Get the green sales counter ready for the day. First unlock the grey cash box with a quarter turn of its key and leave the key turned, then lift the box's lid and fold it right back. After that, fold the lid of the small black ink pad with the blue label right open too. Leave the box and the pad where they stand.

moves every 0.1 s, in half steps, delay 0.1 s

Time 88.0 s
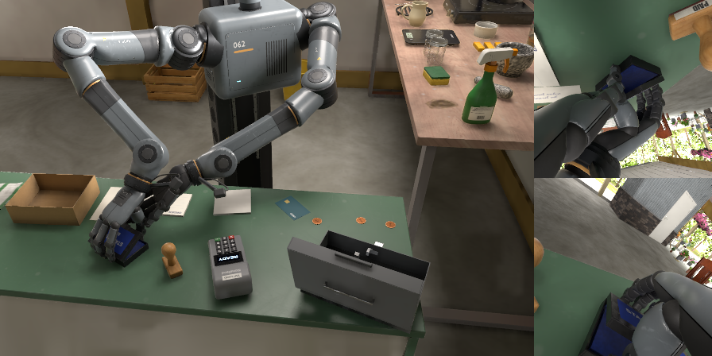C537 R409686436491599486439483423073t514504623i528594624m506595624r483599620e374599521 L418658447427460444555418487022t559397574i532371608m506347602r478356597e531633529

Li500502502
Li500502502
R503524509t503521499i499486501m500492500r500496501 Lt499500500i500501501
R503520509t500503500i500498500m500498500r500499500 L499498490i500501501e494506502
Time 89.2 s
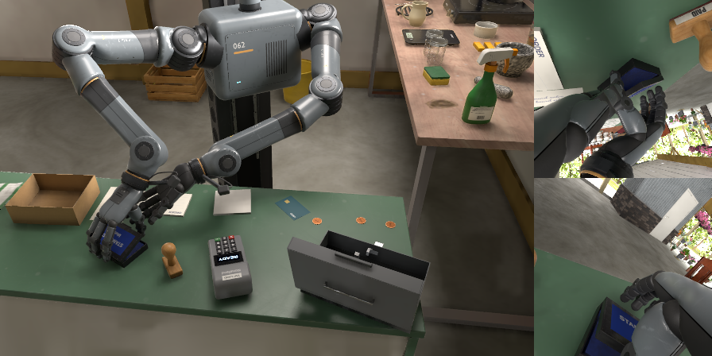C537 R408681436491599487439484422095t515492622i529603624m506605624r482606621e374597523 L420659450427459445555417491026t557397574i533361600m506347602r478356597e536640531

R497430497500498500500m500496500r500496500 L497506510494500494500
R492430494500490500500m500495500r500496500 L496506506495500493500
R487440492498480501500r500496500 L495508504495500493500
R483452489498472501500r500496500 L496506501
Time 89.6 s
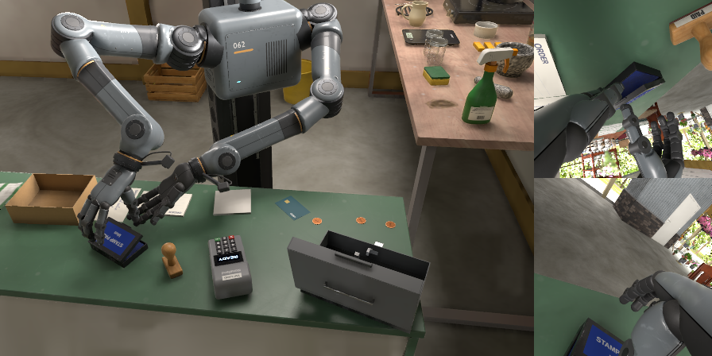C537 R407667434492599486445484418089t516494624i528599625m506600624r482602621e373590530 L419660451425460447550414494028t558397574i533357597m506347602r478356597e536642532

R481464488501468502500 L497504497
R479466488501466502500 L497504497
R479468488498466501500 L497504497501500502500
R482470489498470501500 L499504496
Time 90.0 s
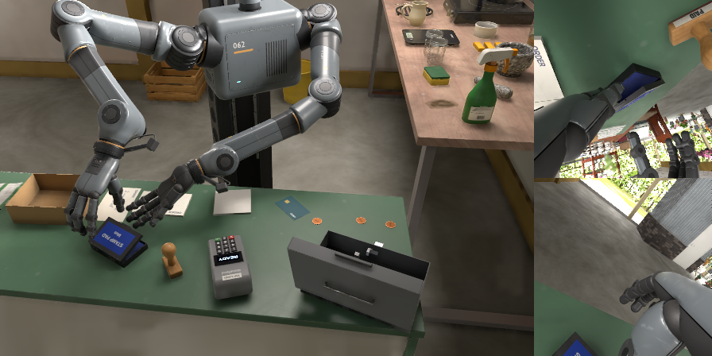C537 R403659432494599484467483407089t516494624i528599625m506599624r483599621e372585538 L419661451425460447550414494028t558397574i533357597m506347602r478356597e534642532

R485478493498478501500 L499502496
R492488496498488501500
hold
hold
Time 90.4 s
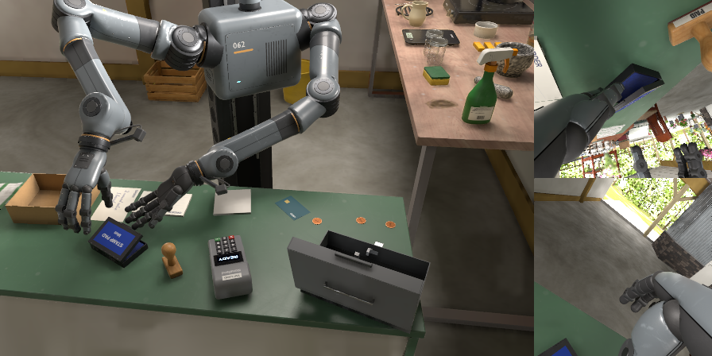C537 R401656431496598483477482404089t516494624i528599625m506599624r483599621e372583540 L418661450425460447551414494028t558397574i533357597m506347602r478356597e534641532

hold
hold
L501500502
R503502501 L501498504
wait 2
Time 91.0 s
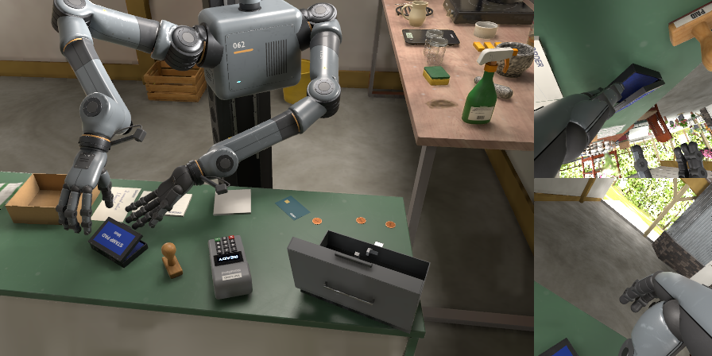C537 R401656431496598483477482404089t516494624i528599625m506599624r483599621e372583540 L419661451425460447550414494028t558397574i533357597m506347602r478356597e534642532

hold
L517500481500496500500
L532500464500492500500
L526498459500492500500
L509496465498492501500
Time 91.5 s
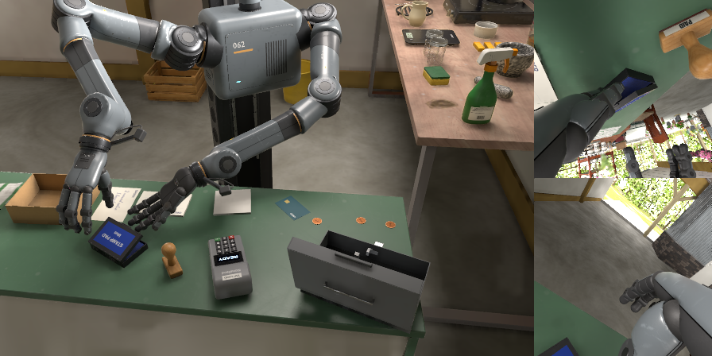C537 R401656431496598483477482404089t516494624i528599625m506599624r483599621e372583540 L423661446427460444551414496028t558397574i533357597m506347602r478356597e534640531

L495498472
L490498478497498503500e471482495
L493484486491500505500e478492499
L497472492487500506500e491506503
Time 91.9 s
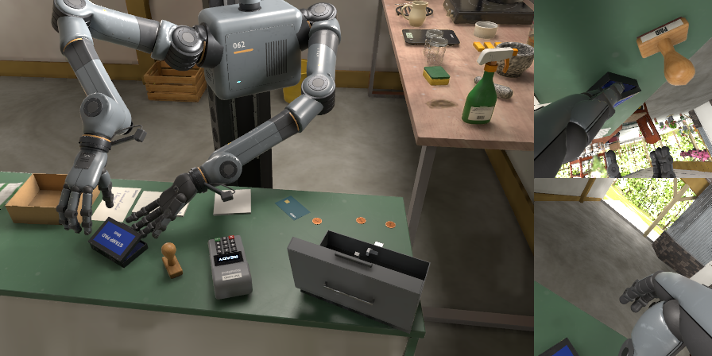C537 R401656431496598483477482404089t516494624i528599625m506599624r483599621e372583540 L422660440430457443552415500028t558397574i533357597m506347602r478356597e529638531

L497468497486498509500e495506504
L494470496486498509500e490498501
L490474491489500506500m500499498
L491480486493500505500m500501500
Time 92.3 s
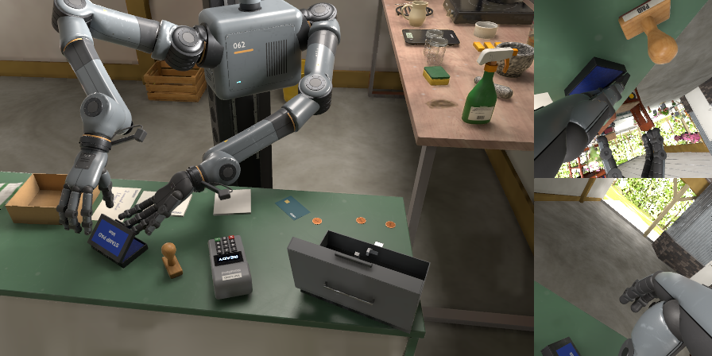C537 R401656431496598483477482404089t516494624i528599625m506599624r483599621e372583540 L421653439433447448557418509028t558397574i533357596m506347601r478356597e526637531

R500500500 L496494495e489488498
R501500502 L507510508i500501501m500500501e512504498
R502506506502496499500 L514522516507500495500i500501500e532518501
R503512509502490499500 L517530519512500492500e537524502
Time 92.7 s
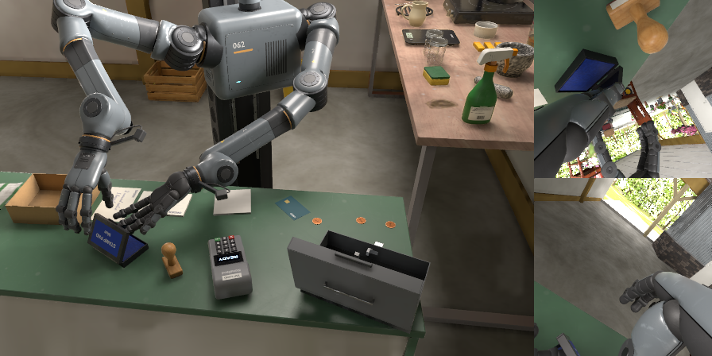C537 R401656431496598483477482404089t516494624i528599625m506599624r483599621e372583541 L421653439433446449558419510028t558397574i533358597m506347601r478356597e528637531

R504518511500486500500 L509534514516500490500i500499499m500500499
R503522514500484500500 L500536506518500490500m500501500
R503522514500484500500 L496530499514500491500
R502518512500486500500 L497524497509500495500m500501500
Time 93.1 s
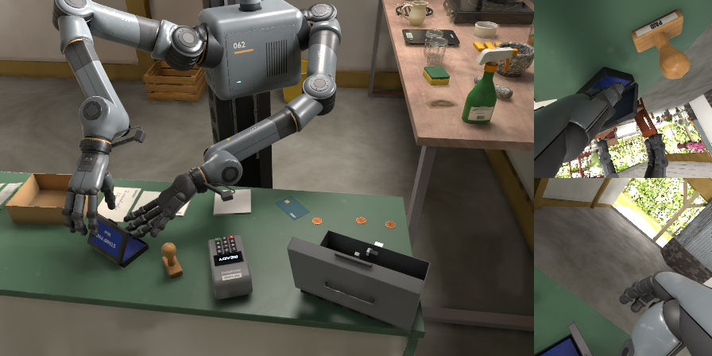C537 R402661433498599483487483402089t516494624i528599625m506599624r483599621e372582542 L422661441430457443552415500027t558397574i533357596m506349604r478356597e530637530

L499512498m500501500
R501502502 Li500499499m500501500
Li500499498m500495494
Li500500499
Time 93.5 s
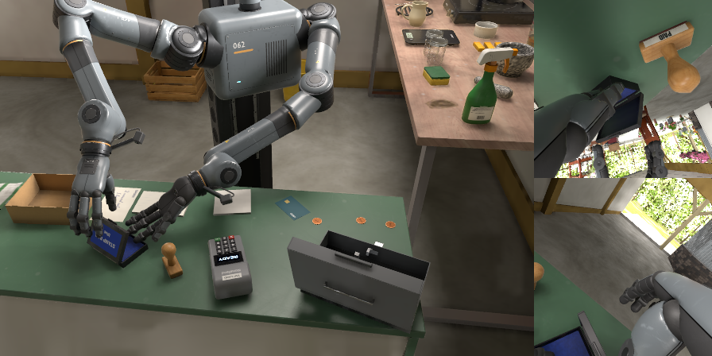C537 R402662435498599483492483402089t516494624i528599625m506599624r483599621e372582543 L422663440429459442551414498024t558397574i533359598m506354609r478356597e529636530

hold
Li500498497
R500498500 Li500498498m500501500
hold
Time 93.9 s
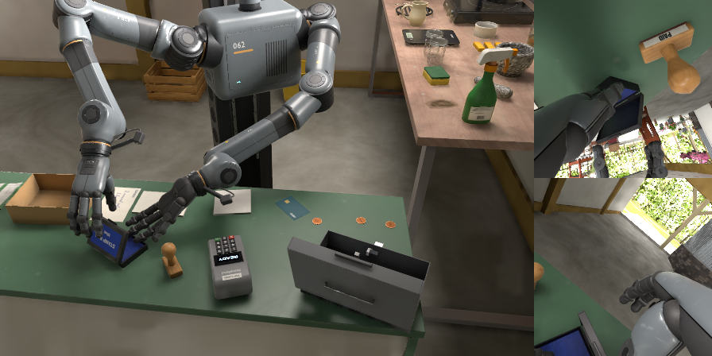C537 R402662435498599483492483402089t516494624i528599625m506599624r483599621e372582543 L422663440429460442551414498026t558397574i533359598m506350605r478356597e529636530

hold
Li500498497m500495494
Li500497497
R500498500 Lm500494493
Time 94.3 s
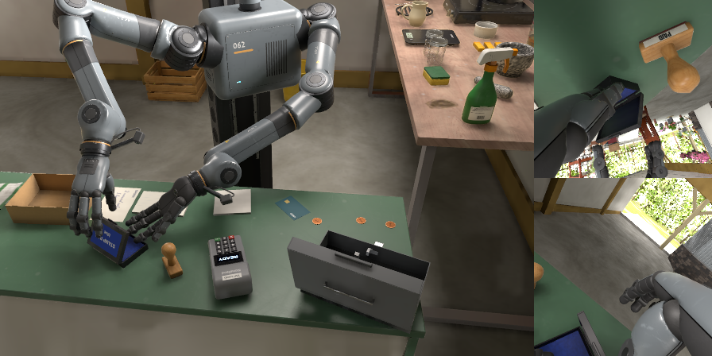C537 R402662434498599483492483402089t516494624i528599625m506599624r483599621e372582543 L422663440429459442551414498025t558397574i533359597m506352608r478356597e529636530

R504506494500498500500 L500502500i500497497
R509522484500496500500 L500506500i500497496
R513536476500494500500 L500508500m500501500
R515542469500492500500 Lm500497496
